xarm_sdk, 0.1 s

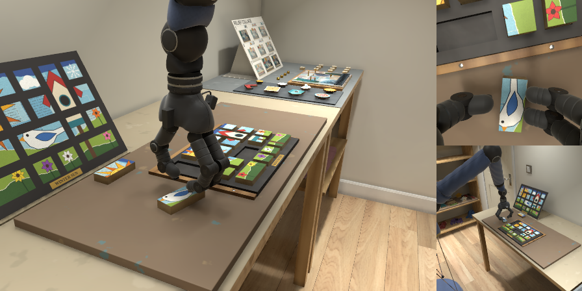R 595 -543 853, 0 0 -100, -71 70 0, 38, tips 0 -31 158, 15 29 160, -15 29 160. Base. Camera 594 104 1190, -8 -92 -38, -100 8 3
arm.set_servo_cartesian([594.8, -542.6, 852.7, 179.8, -0.1, -134.4])
arm.set_gripper_position(213)
arm.move_thumb(0.0, -31.3, 158.5)
arm.move_index(15.2, 29.4, 160.4)
arm.move_middle(-15.2, 29.4, 160.4)
base.move(0.0, 0.0, 0.0)

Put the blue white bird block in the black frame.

arm.set_servo_cartesian([601.8, -526.7, 839.9, 179.8, 0.5, -135.8])
arm.move_thumb(0.0, -31.2, 158.5)
arm.move_index(15.2, 28.8, 160.3)
arm.move_middle(-15.2, 28.8, 160.3)
